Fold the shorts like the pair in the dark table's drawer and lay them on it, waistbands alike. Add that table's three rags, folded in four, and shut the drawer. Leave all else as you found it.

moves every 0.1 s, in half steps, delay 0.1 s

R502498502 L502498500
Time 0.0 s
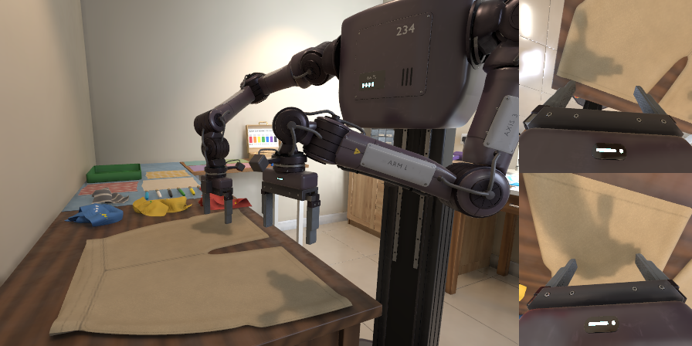C509 R466572467500600500566500425110e496468525 L513555391500600500434500575110e599529383

E507489
R504498501 E524464
E545433
E561410
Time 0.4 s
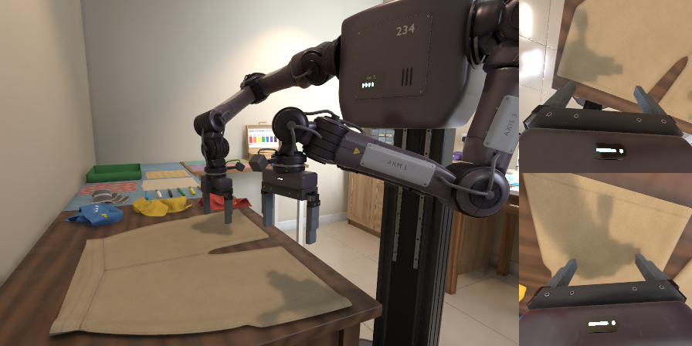C509 R466573467500600500566500425110e496468525 L513555391500600500434500575110e599529383

E564406
E551424
hold
hold
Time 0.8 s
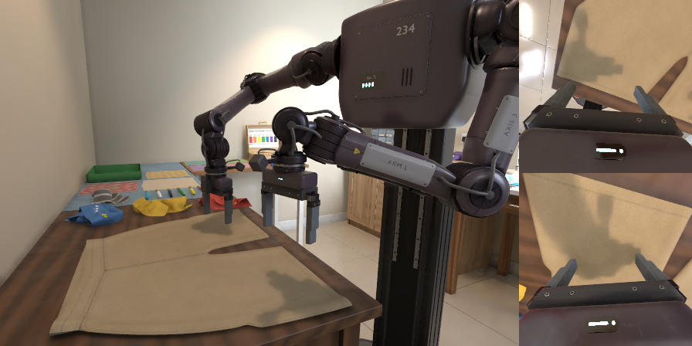C509 R466573467500600500566500425110e496468525 L513555391500600500434500575110e599529383

hold
hold
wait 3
E504499
E517498
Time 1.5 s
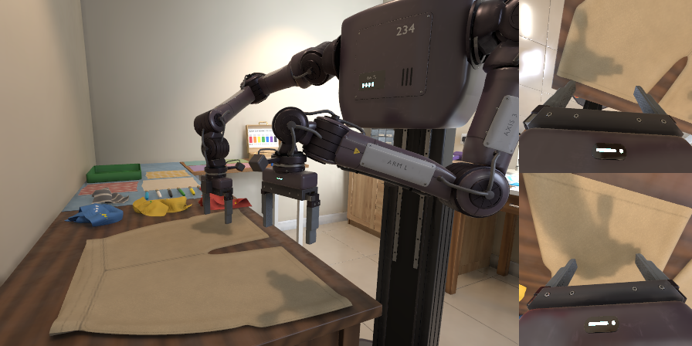C509 R466573467500600500566500425110e496468525 L513555391500600500434500575110e599529383

E540496
E567494
E594492
E618490
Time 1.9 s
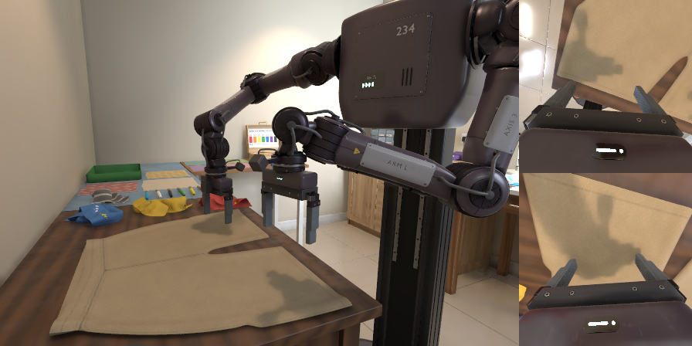C509 R466573467500600500566500425110e496468525 L513555391500600500434500575110e599529383

E639488
E655487
E664486
E668486
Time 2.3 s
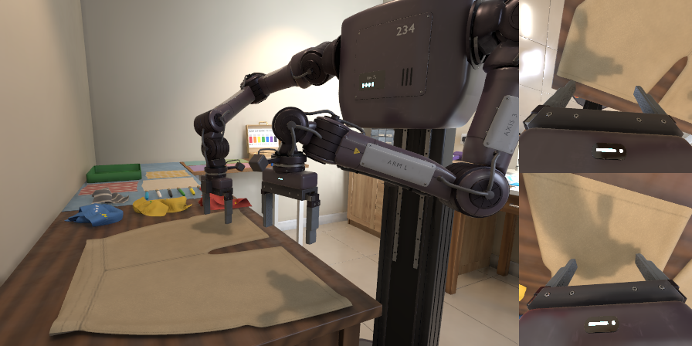C509 R466573467500600500566500425110e496468525 L513555391500600500434500575110e599529383

E666486
E658486
E645487
E626489
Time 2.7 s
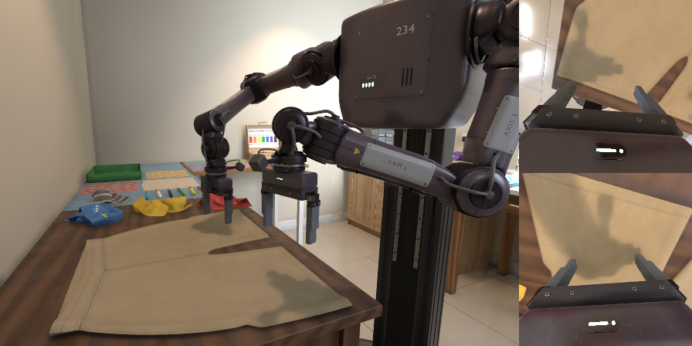C509 R466573467500600500566500425110e496468525 L513555391500600500434500575110e599529383

E602491
E574494
E545496
hold
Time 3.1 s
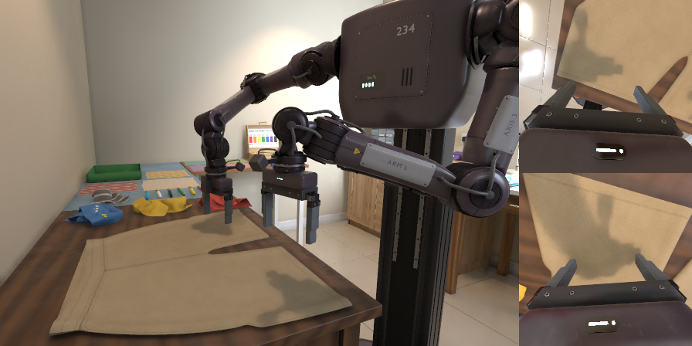C509 R466573467500600500566500425110e496468525 L513555391500600500434500575110e599529383

hold
hold
hold
hold
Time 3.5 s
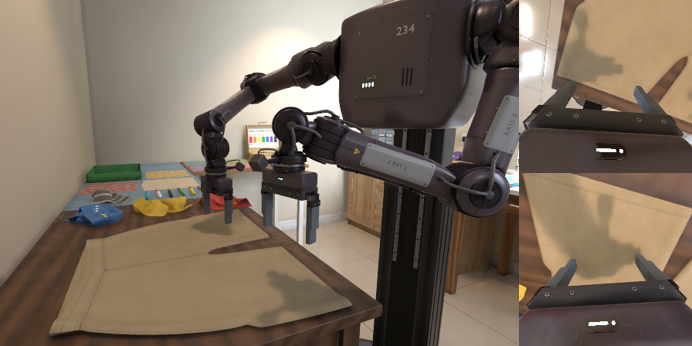C509 R466573467500600500566500425110e496468525 L513555391500600500434500575110e599529383

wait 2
E493500
E479500
E459500
E436500
E414500
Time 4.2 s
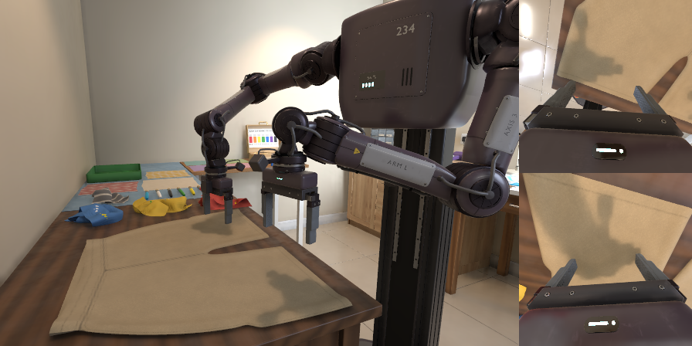C509 R466573467500600500566500425110e496468525 L513555391500600500434500575110e599529383

E393500
E375500
E358500
E344500
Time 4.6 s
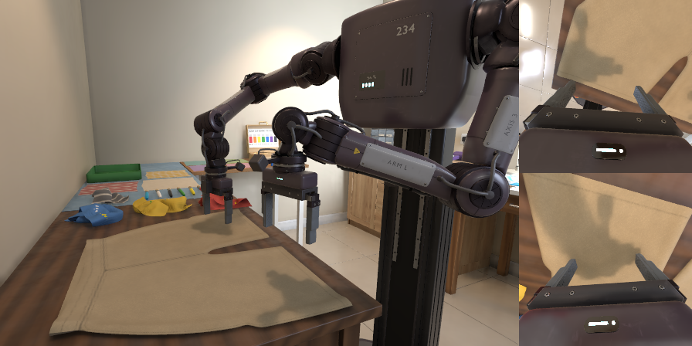C509 R466573467500600500566500425110e496468525 L513555391500600500434500575110e599529383

E333500
E325500
E320500
E319500
